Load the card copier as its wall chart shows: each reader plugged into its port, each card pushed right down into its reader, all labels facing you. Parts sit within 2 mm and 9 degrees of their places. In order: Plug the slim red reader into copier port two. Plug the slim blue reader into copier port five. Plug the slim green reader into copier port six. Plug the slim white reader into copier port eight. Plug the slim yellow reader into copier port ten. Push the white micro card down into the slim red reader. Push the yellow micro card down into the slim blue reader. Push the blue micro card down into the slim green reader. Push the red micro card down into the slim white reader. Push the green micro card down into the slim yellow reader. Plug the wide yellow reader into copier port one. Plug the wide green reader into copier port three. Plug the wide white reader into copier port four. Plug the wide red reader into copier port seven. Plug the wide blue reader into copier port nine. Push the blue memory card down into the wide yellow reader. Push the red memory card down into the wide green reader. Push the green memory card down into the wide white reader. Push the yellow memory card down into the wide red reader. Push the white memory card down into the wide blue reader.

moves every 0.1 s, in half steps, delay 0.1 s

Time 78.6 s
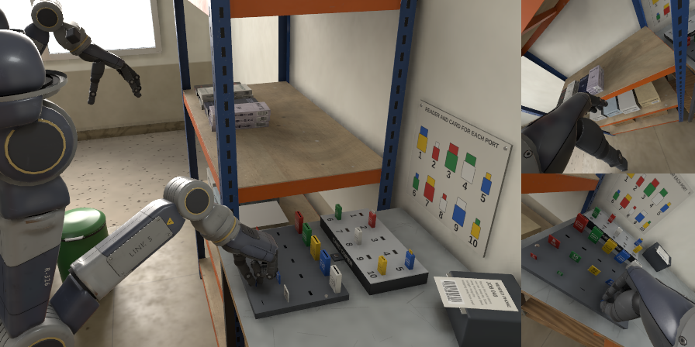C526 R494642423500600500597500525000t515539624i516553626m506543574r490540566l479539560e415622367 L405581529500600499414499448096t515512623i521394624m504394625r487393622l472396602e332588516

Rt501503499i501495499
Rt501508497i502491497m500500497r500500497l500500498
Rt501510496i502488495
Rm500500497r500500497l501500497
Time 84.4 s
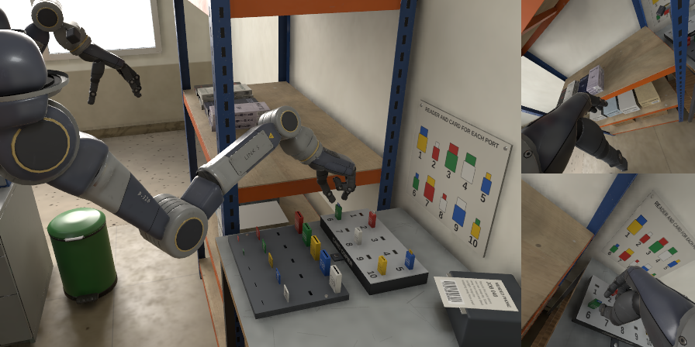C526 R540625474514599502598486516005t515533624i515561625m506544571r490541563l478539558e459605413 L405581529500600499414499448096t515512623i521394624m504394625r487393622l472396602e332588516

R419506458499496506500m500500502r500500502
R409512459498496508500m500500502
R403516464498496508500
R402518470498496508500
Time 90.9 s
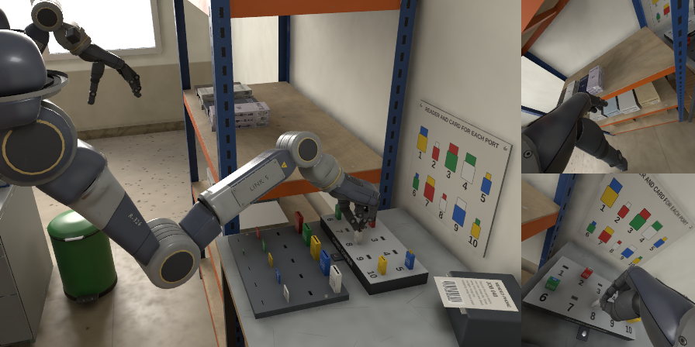C526 R548630451512599503599488512000t516540624i517552625m506545562r490543556l478542551e457611403 L405581529500600499414499448096t515512623i521394624m504394625r487393622l472396602e332588516

Rt500497500i500503500
Rt500496500i500503500r501500500
R500498498t500494500i499506500m500500502r500500502l500499501
R500496498m500497504r500500504l501497503
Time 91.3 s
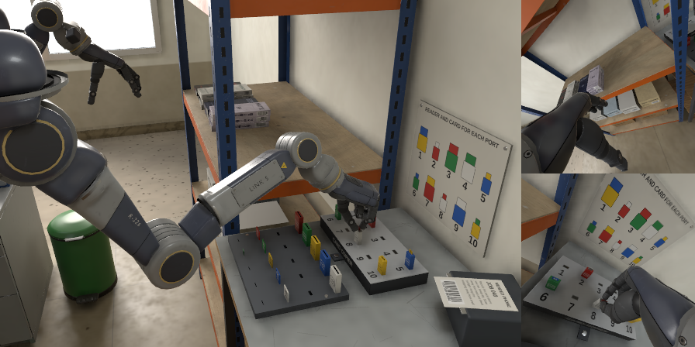C526 R548630451512599503599488512000t515537624i517556625m506545563r490543556l478542551e457611403 L405581529500600499414499448096t515512623i521394624m504394625r487393622l472396602e332588516

R499492496t500498501m500500505r500499504l501498505
R499488496t500499501i499501500m500498505r500497504l500499503
R498484498m500500507r500498504l500500502
R490480498r500499505l500500502
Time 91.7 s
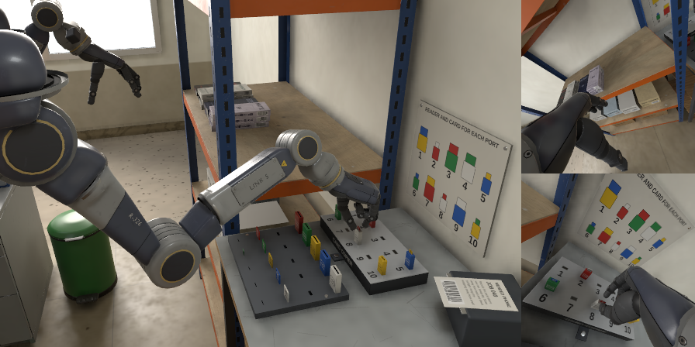C526 R548628451512599503598487512003t515533625i516560625m507543569r490540561l478539555e457611403 L405581529500600499414499448096t515512623i521394624m504394625r487393622l472396602e332588516

R478478497500498500500
R454486496500496502500m500501502l501500502
R428498494499496504500
R410508492497496505500l500500502
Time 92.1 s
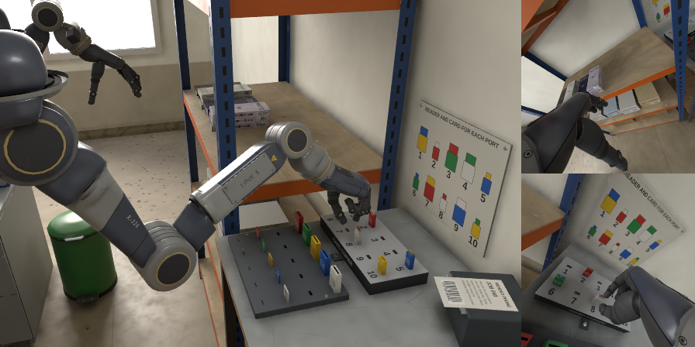C526 R541625450511599503598488514004t515533625i516560625m507544574r490540566l479539558e455612402 L405581529500600499414499448096t515512623i521394624m504394625r487393622l472396602e332588516

R401512493497494505500
R397516494498494508500l500500501
R397518494498494508500
R399520492498492508500
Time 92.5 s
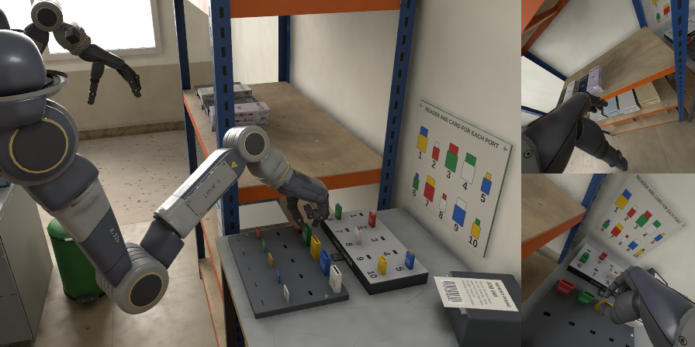C526 R519628450507600502598493518004t515533625i516560625m507544574r490540566l478539559e444618396 L405581529500600499414499448096t515512623i521394624m504394625r487393622l472396602e332588516

R399522492498492508500
R399524492496494507500
R403528493496494507500
R425534496
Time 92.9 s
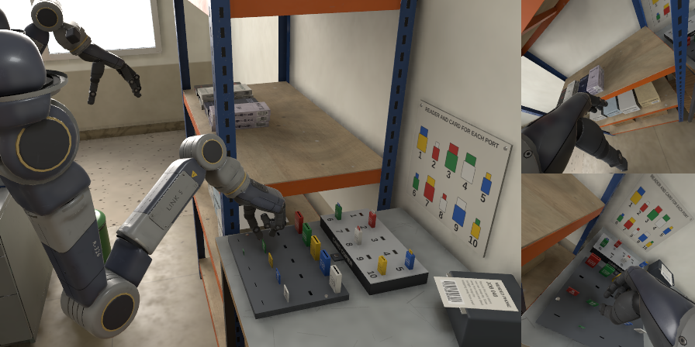C526 R496633448502600501597497523004t515533625i516560625m507544574r490540566l478539559e433622387 L405581529500600499414499448096t515512623i521394624m504394625r487393622l472396602e332588516

R452536496499498504500
R476532497
R492526498500498502500
R498516498
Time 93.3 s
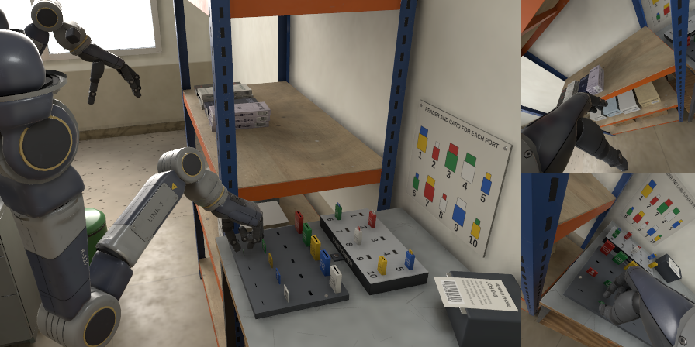C526 R487640448500600500597500525004t515533625i516560625m507544574r490540566l478539559e428623379 L405581529500600499414499448096t515512623i521394624m504394625r487393622l472396602e332588516

R501508496
hold
R498500498
hold
Ri499501500
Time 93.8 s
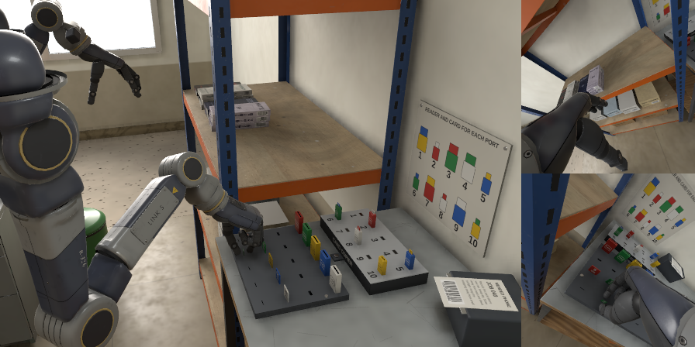C526 R487642448500600500597500525004t515533625i516560625m507544574r490540566l478539559e427623378 L405581529500600499414499448096t515512623i521394624m504394625r487393622l472396602e332588516

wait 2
Rt500505500i501496500
hold
Rt500506500i501495500
Rt500505500i500495500
Rt500505500i500495500
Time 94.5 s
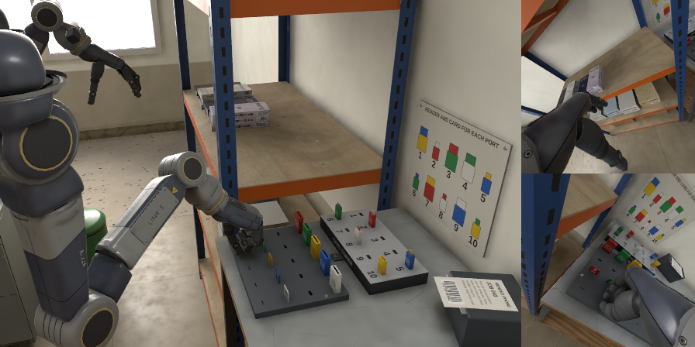C526 R487642448500600500597500525000t515538625i516557625m507544574r490540566l478539559e427623378 L405581529500600499414499448096t515512623i521394624m504394625r487393622l472396602e332588516

Rt500503499
Rt500507498i501495498m500499499
Rt501511496i502491496m500500497r500500497l501501498
Rt501513495i502489495m500500497
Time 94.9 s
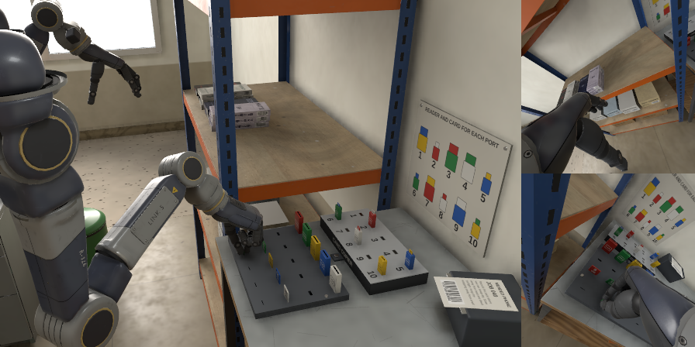C526 R487642448500600500597500525000t515541625i516553626m507544574r490540566l478539559e427623378 L405581529500600499414499448096t515512623i521394624m504394625r487393622l472396602e332588516

Rm500500497r500500497l501500497
R500498498t501511496m500500497r500500497l500500498
R500492498m500500497r500500497l500500498
R503482497m500500497r500500497l500500498
